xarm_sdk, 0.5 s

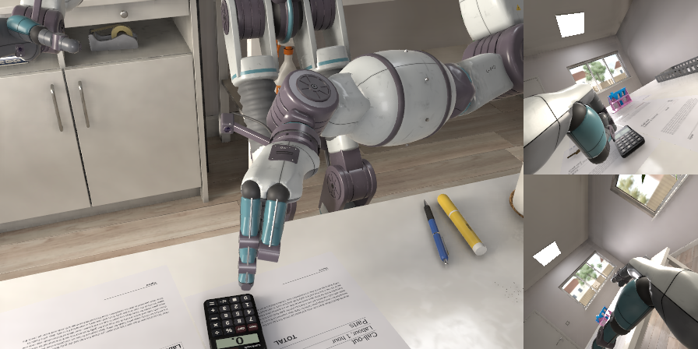R 235 -543 206, 90 42 7, 41 -90 17, 119, tips 21 -14 152, 30 130 154, 6 130 155. L 640 -322 62, 52 -36 -77, -73 29 -62, 0, tips 30 -55 100, 26 -60 154, 8 -55 93. Camera 1090 -459 520, -79 26 -56, 31 95 0
right.set_servo_cartesian([235.2, -543.1, 206.4, 68.2, -79.5, 136.4])
right.set_gripper_position(850)
right.move_thumb(21.3, -13.5, 151.9)
right.move_index(30.0, 129.5, 153.6)
right.move_middle(5.7, 130.2, 154.5)
left.set_servo_cartesian([639.8, -322.2, 61.8, -141.1, -6.5, -117.0])
left.set_gripper_position(0)
left.move_thumb(30.2, -55.0, 99.6)
left.move_index(25.8, -59.8, 153.6)
left.move_middle(8.2, -54.5, 93.2)

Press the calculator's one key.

right.set_servo_cartesian([235.4, -543.0, 206.5, 68.2, -79.5, 136.4])
left.set_servo_cartesian([634.7, -319.6, 26.8, -141.0, -6.6, -117.0])
left.move_thumb(30.1, -55.0, 99.4)
left.move_index(25.6, -59.7, 153.5)
left.move_middle(8.0, -54.5, 93.9)
